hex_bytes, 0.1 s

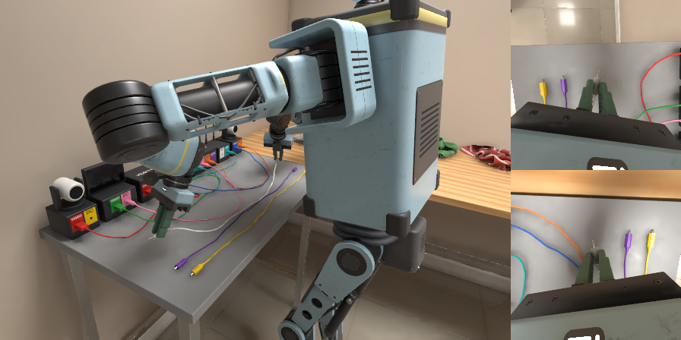R 114 458 1216, 9 91 41, 98 0 -21, 11. L -220 446 641, -30 91 -29, -70 -1 71, 11. Base. Camera 1320, 1 39 92, 100 -4 0

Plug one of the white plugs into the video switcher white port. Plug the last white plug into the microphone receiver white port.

82C7847CA85C7FF72DFFF7A78B77B579B7FD8E0FFF800800800
